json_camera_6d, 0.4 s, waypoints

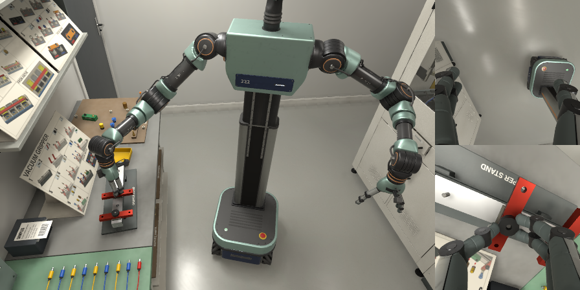R -429 188 1210, -1 78 63, 64 49 -59, 21, tips 0 -19 144, 12 19 146, -12 18 145. L 628 230 1116, -1 75 67, -98 -13 13, 126, tips 0 75 145, 12 -74 147, -12 -74 147. Base. Camera 1046, 1 -75 -66
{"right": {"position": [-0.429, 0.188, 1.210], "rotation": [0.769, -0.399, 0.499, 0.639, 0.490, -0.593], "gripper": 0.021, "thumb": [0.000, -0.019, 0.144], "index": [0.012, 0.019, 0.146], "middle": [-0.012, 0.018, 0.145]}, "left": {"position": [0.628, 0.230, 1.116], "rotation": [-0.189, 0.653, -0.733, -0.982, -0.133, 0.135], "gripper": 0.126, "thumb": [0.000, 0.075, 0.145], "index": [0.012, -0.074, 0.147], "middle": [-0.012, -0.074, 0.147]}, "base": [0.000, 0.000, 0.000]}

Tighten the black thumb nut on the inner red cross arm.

{"right": {"position": [-0.427, 0.188, 1.210], "rotation": [0.992, 0.108, -0.059, -0.115, 0.642, -0.758], "gripper": 0.006, "thumb": [0.000, -0.014, 0.143], "index": [0.012, 0.013, 0.145], "middle": [-0.012, 0.014, 0.144]}, "left": {"position": [0.627, 0.230, 1.116], "rotation": [-0.189, 0.652, -0.734, -0.982, -0.133, 0.135], "gripper": 0.126, "thumb": [0.000, 0.075, 0.145], "index": [0.012, -0.074, 0.147], "middle": [-0.012, -0.074, 0.147]}, "base": [0.000, 0.000, 0.000]}
